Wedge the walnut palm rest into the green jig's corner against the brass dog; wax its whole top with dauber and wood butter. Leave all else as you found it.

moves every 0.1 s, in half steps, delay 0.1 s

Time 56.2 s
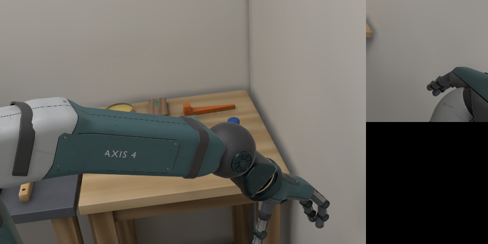C529 R531644405499600501590500544096t515488623i521606624m504606625e432565351

hold
R500496500
R500484500e500484500
R500470500e500468500
R500456500e500458500
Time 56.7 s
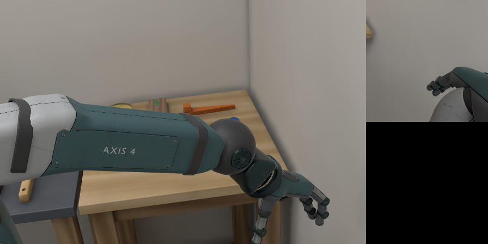C529 R531641406500600501590500544096t515488623i521606624m504606625e431564350

R500448500e498458498
R500446500e498458498
R500454500e500458500
R500460500e500458500
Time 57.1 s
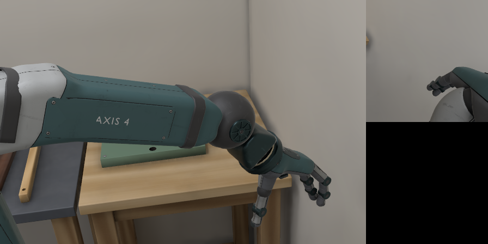C529 R531631405499600501590500544096t515488623i521606624m504606625e431556350

R500460500e502458500
R500458500e500458500
R500460500e502458500
R500460500e502458500
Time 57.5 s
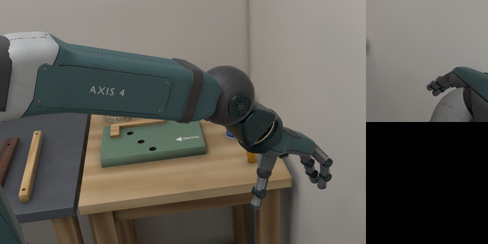C529 R531622405499600501590500544096t515488623i521606624m504606625e431547350

R500460500e502458500
R500464500e502458502
R500476500e504462502
hold
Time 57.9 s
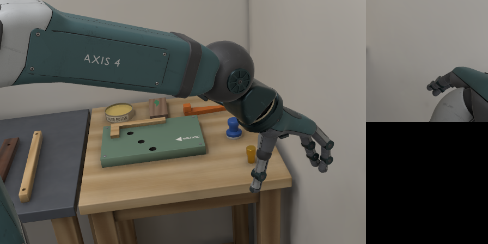C529 R531614405500600501590500544096t515488623i521606624m504606625e431538350

hold
hold
hold
hold
B502500500
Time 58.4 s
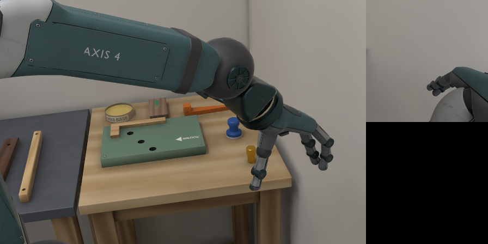C529 R531614405499600501590500544096t515488623i521606624m504606625e432535351

B510500500
B524500500
B539500499
B550500499
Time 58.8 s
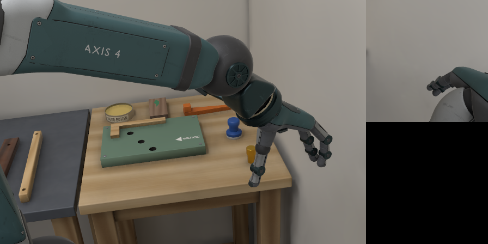C529 R530614409499600501590500544096t515488623i521606624m504606625e431535355

B557500499
B560500499
B559500499
B554500499
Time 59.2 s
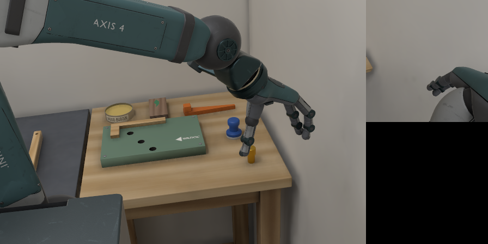C529 R529614432499600501590500544096t515488623i521606624m504606625e429535378

B544500499
B530500499
B515500500
hold
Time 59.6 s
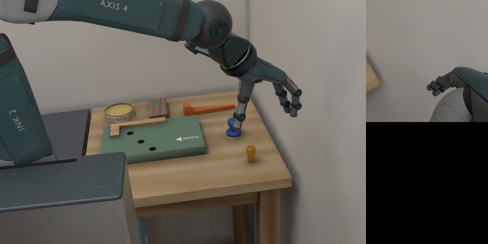C529 R527614452499600500590500544096t515488623i521606624m504606625e428535397

R500498496
hold
hold
hold
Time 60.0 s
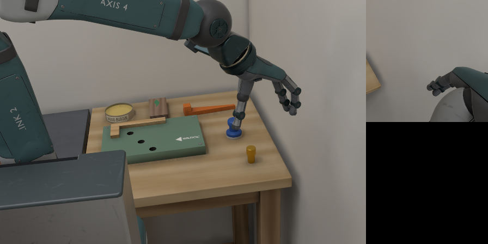C529 R527614452499600501590500544096t515488623i521606624m504606625e428535398

hold
R493506516502498500500t500502500i500499500m500499500
R484512533504496500500t500506502i500496501m500498500
R473522554508492500500t500504501i500497501m500497500
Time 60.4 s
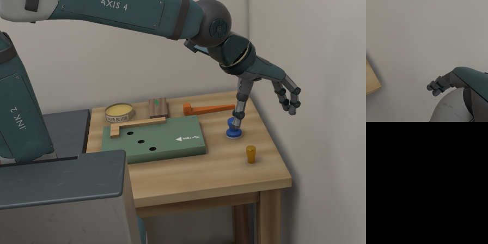C529 R527614453499600501590500545096t515489623i521605624m504606625e428535397

R464528572510488501500t500499500i500501500m500499500
R459532588512488503500
R454536595514486503500
R452538599514486503500
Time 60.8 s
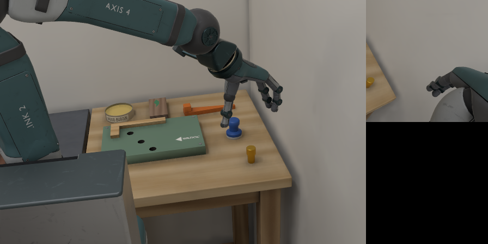C529 R520619467498600507586498551096t515490624i521604625m504604625e432535397

R450536599514488505500
R450536601514488507500
R450538601516490507500
R450538601516490507500
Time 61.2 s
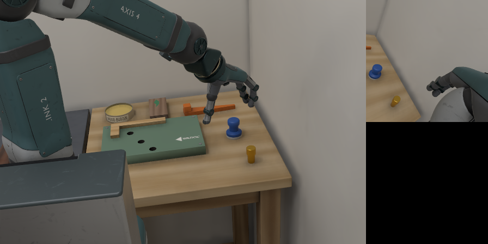C529 R511627487494599516581495558096t515489624i521605625m504604625e440534402

R450536601514490507500
R452536599514492507500
R450538599513494509500
R450538599513494509500
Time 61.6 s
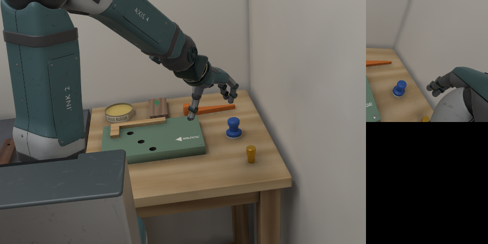C529 R501635507488596524578494563096t515489624i521605625m504604625e449534414

R450536599513494509500
R452536599513496511500
R452538599513496511500
R452538597513498511500
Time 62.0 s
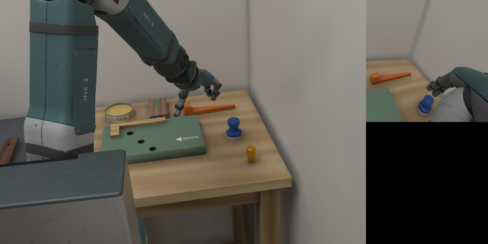C529 R492642527481593532575493565096t515489624i521605625m504604625e454538430

R452538597511498511500
R452536597511498513500
R454538597511500513500
R454538597511500513500
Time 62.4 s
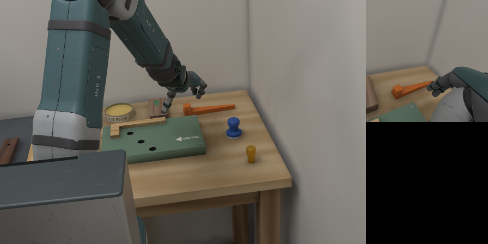C529 R482650548473588538575494566096t515489624i521605625m504604625e457545446

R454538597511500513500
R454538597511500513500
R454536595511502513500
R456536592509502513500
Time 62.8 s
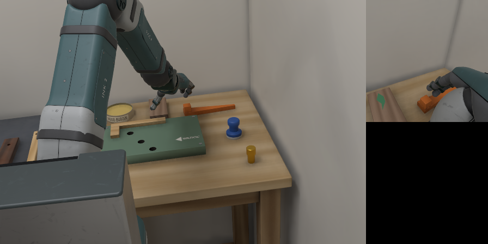C529 R472658568465583544575497566096t515489624i521605625m504604625e456556462

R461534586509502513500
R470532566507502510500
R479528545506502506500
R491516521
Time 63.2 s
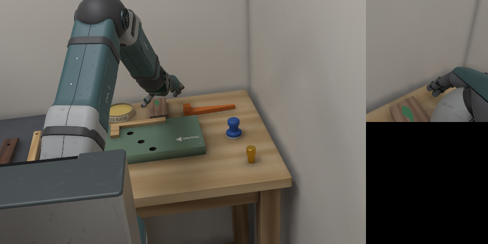C529 R463665585459577549576500565096t515489624i521605625m504604625e454569473

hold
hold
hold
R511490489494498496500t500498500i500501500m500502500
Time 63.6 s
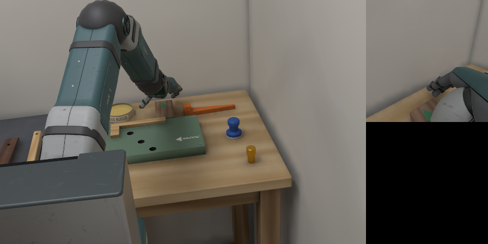C529 R462667588458576550576500565096t515489624i521605625m504604625e454572475

R519480477489494489500
R526484469485490485500
R524496471485490485500
R515502483489494491500
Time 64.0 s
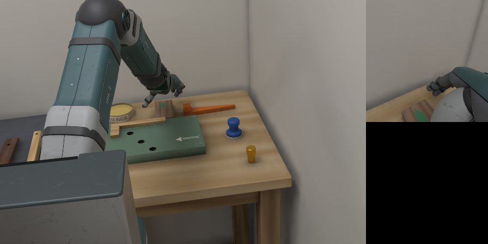C529 R466664584461581543574499568096t515488623i521604625m504606625e455568473

hold
hold
hold
R500518498
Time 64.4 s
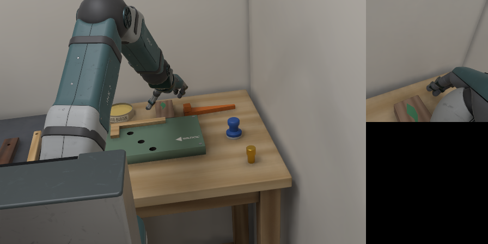C529 R468665581463585538572500570096t515488623i521604625m504606625e456567472

R500536498t500505502i500496501m500495500
R500544500
R500540502m500495500
R500524500t500503501m500499500
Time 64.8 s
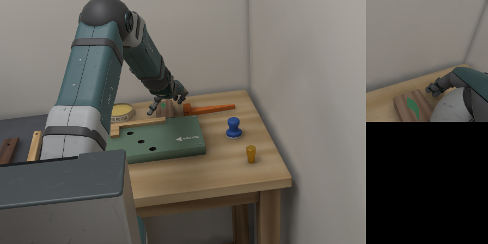C529 R468671581463585538572500570095t515491624i521598626m504602625e456570474

Rt500506502i500501500m500498501
Rt500501500i500507498m500499500
R500500500t500504501i500504499m500498500
Rt500506499i500496499m500491500
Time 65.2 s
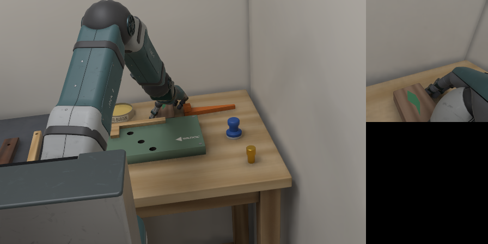C529 R468674581463585538572500570088t515496625i521598627m504600626e456572475

Rt500509499i500492499m500489500
Ri500492499m500489500
Rt500494499i500506499m500488499
Rm500488500
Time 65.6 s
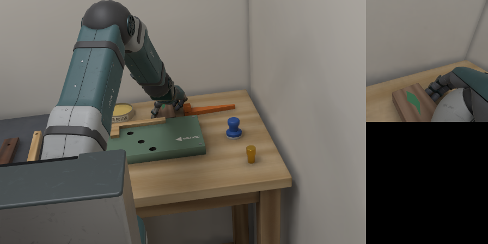C529 R468674581463585538572500570073t516503625i521592625m504589626e456572475

Rm500488500
Rt500503500i500498500m500501500
Rt500509501i500494501m500503500
Rt500513501i500492501m500502499
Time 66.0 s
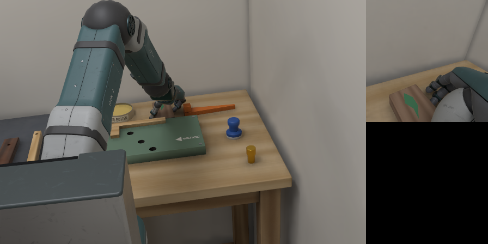C529 R468674581463585538572500570077t515497624i521599625m504578626e456572475

Rt500512501i500493501
Rt500509500i500494500m500497499
Ri500496500m500496500
Rt500505500i500496500m500494500
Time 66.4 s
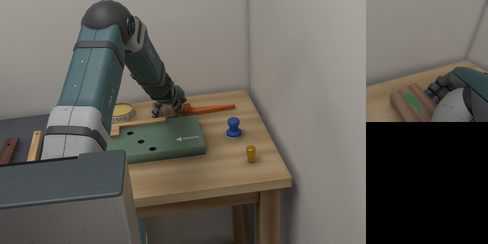C529 R468674581463585538572500570063t516508625i521590626m504581625e456572475

Rt500506499i500496500m500492499
Ri500496500m500493499
Rt499507500i500496500m500493499
R500496500t499509500i500496500m500492499
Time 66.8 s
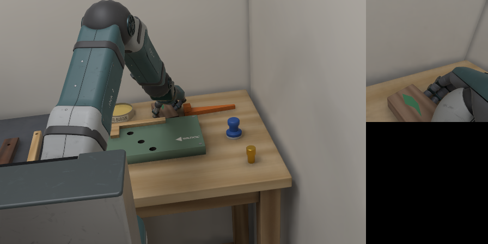C529 R468674581463585538572500570058t516509625i521586626m504579625e456572475

R500482500
R500462500t500510499
R498434496m501493498
R497414488t500510499i500497499m501492498
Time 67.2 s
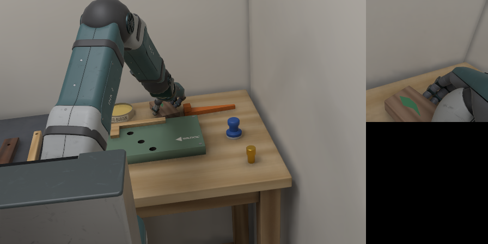C529 R468670581463585538572500570056t515510625i521584626m504577626e456570474

R488420461
R482442433498498500500
R475468408498496498500
R472488394
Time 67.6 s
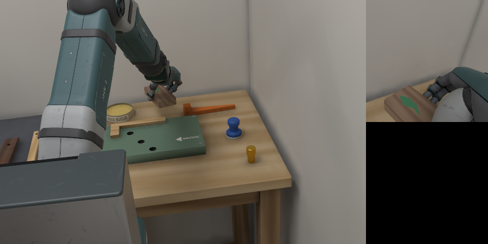C529 R466655574463585538572500570055t515510624i521583625m504577625e454558464

R471500386
R469504386498498500500
R470510392496496498500
R474518402
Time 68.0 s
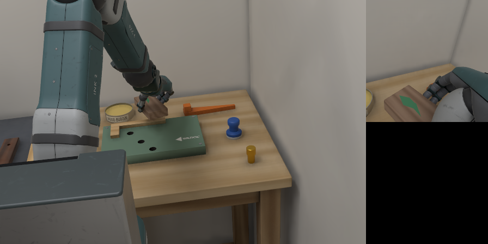C529 R461654551463585537570499571055t515510624i521583625m504577625e451546449

R482534435498498500500
R492544471
R496534494
R498514500
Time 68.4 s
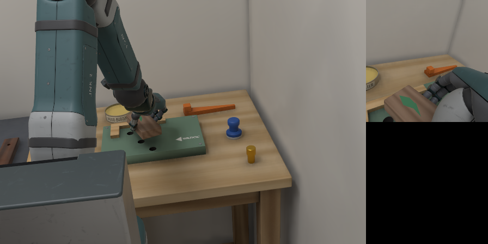C529 R457660536463586536569499572055t515510624i521583625m504577625e450544446

hold
hold
R500514502
R500526500498498498500
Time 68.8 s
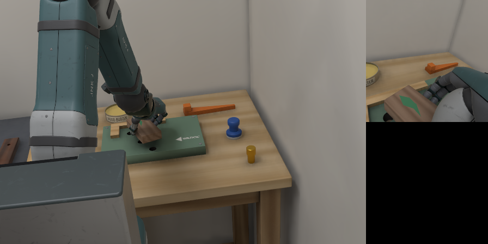C529 R457662536463586535569500572055t515510624i521583625m504577625e450545447

R500526502492492492500
R500516504489484485500
R498506504483474479500t501510499m500491498
R496500506482466473500
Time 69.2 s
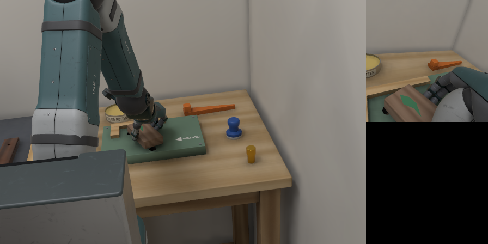C529 R457666537466589530565499576055t515510624i521583625m504577625e451547450

R494498508482462471500
R494498508484460471500
R492498508486460471500
R492500508488460473500
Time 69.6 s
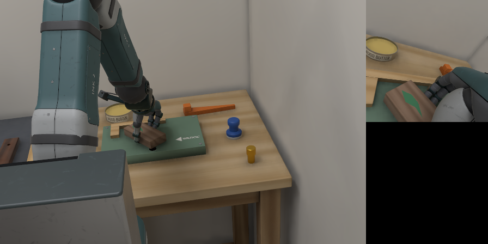C529 R456667537480597510542499591055t516510624i521583625m504577625e450547451

R491500510492460471500
R491498510494458472500
R492498508498458472500
R490500507500458472500
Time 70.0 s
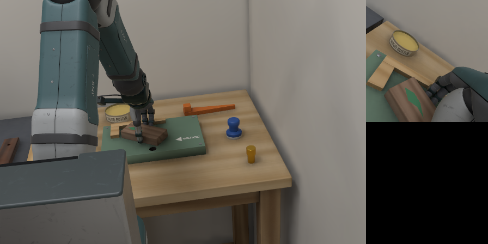C529 R456667539499600500513500599054t517511624i521583625m504577625e449548452

R490502507502458472500
R489502509502458470500
R492502508506460470500
R492502508508462470500
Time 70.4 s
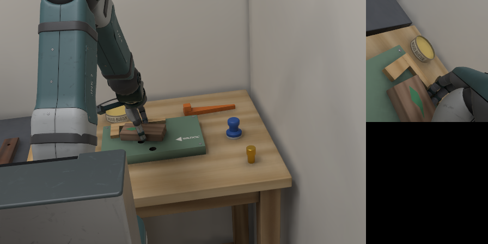C529 R454667541520598504483500599054t517511624i521583625m504577625e447548453

R492502506510466473500t498509499
R492502506509472477500
R496500504505484486500
hold
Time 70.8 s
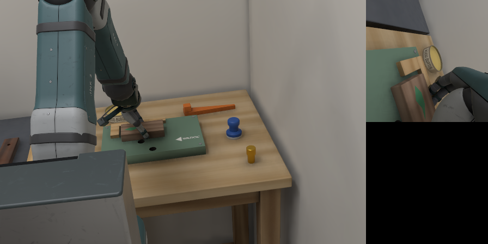C529 R453667542536592517459499591054t516511624i521583625m504577625e446549454

hold
hold
R492500498498504506500
R488498497495508510500t499507500i501500501m500494499
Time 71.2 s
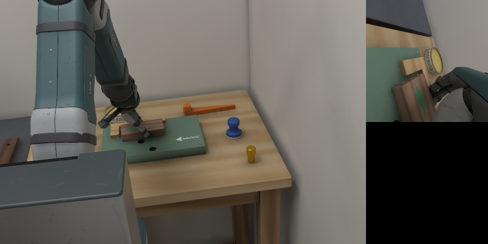C529 R453667543537591518457500590054t516511624i521582625m504577625e446549454

R490498497498508508500t500502500i501500500m500498500
Rt500499500i500501500m500501500
R498500500t501497500i499503500m500503500
Rt500495500i499505500m500505500
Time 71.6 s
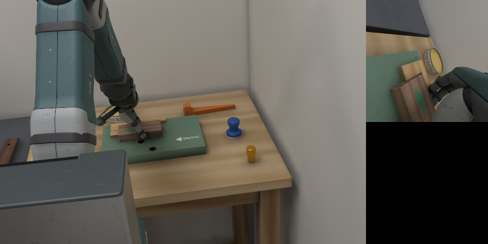C529 R451667542534593515461500592057t515509624i521583625m504578626e445549454

Rt500495500i500504500m500511500
Rt500498500m500508500
Rt500501500
hold
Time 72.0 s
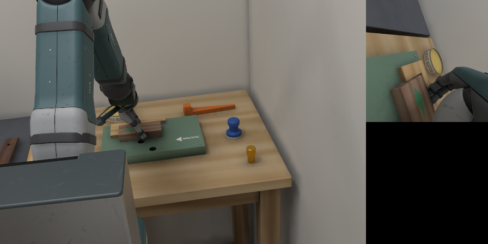C529 R451667542534593515461499592068t515505624i521587625m504587626e445549454

R502498502506506504500
R506494502513512511500
R506494506513514511500
R501496512510510509500
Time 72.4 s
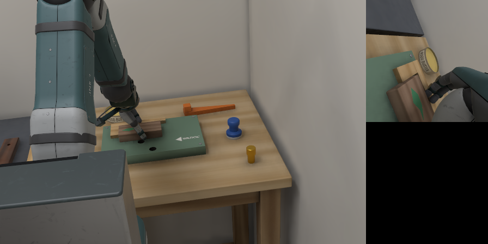C529 R452666543531593518466493594067t516506624i521587625m504588626e446548453

R497500520506504504500
R495500522
R495500524500500502500
R495500520
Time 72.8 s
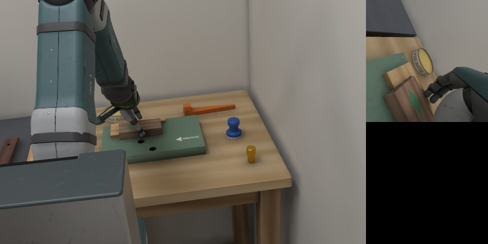C529 R451666547528594521469488594067t515506624i521587625m504588626e446550455

R495500514t499501501
hold
hold
Rt500504500
R500498500
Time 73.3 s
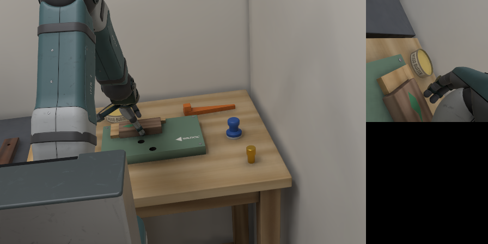C529 R450666549528594520469489595069t515504625i521587625m504588626e446551456

R500488496t500505500
R503478490t499500500i500495500m500494500
R511466487500500498500t500501500i500499500m500499500
R525462483500502496500t500505500i500496500m500498499
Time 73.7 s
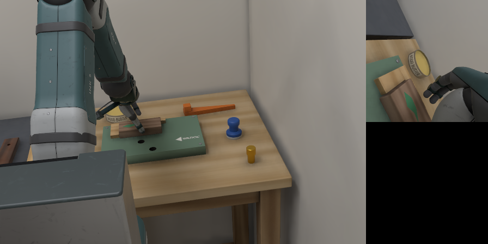C529 R451663548528594520470488595065t515506625i521585626m504585626e446549454

R550470473500504492500t501511500i500495500m500498499
R574484462503506488500t500503500i500496500m500495500
R589494455501506486500t500503500i500495500m500495500
R595502452501508486500t500503500i500496500m500495500
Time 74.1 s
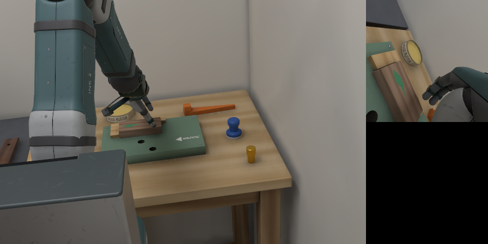C529 R463658541534592521471489595054t515512625i521581626m504582625e448545447

R597506452501510486500
R597506450499510486500t500504500
R597506452499510486500i500497500m500499500
R599506452499510484500t500499500i500499500m500500501
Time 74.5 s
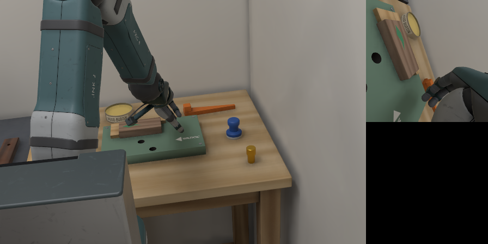C529 R482658531544588518477492597047t516516625i521577626m504578625e453543443

R599508450497510484500t499500500i501500500m500499500
R597506450497510486500i500501500
R597506452497512486500t500501500i500501500
R597506452497512486500
